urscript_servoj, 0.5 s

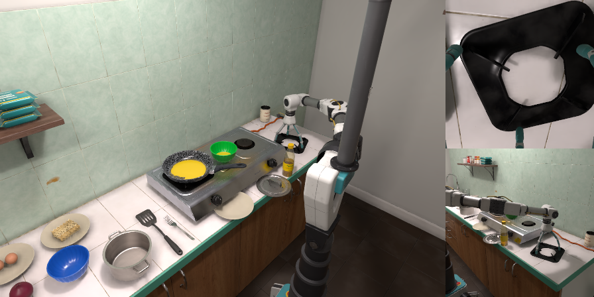R joints 83 70 -97 43 -83 78 -86, 506 -705 21, -2 -3 -100, -53 -84 3, 175, tips 0 -104 195, 90 52 195, -90 52 195. Torso joints 375. Base. Camera -204 868 1040, 53 -66 -54, -79 -62 -1
servoj([1.4530, 1.2292, -1.6851, 0.7446, -1.4550, 1.3613, -1.4970])
rq_move(0)
set_thumb([0.000, -0.104, 0.195])
set_index([0.090, 0.052, 0.195])
set_middle([-0.090, 0.052, 0.195])
set_torso([0.375])
set_base([0.000, 0.000, 0.0000])

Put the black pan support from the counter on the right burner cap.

servoj([1.4999, 1.2069, -1.6766, 0.7204, -1.4813, 1.4115, -1.4873])
set_thumb([0.000, -0.103, 0.195])
set_middle([-0.089, 0.052, 0.195])
set_base([0.000, 0.000, -0.0002])
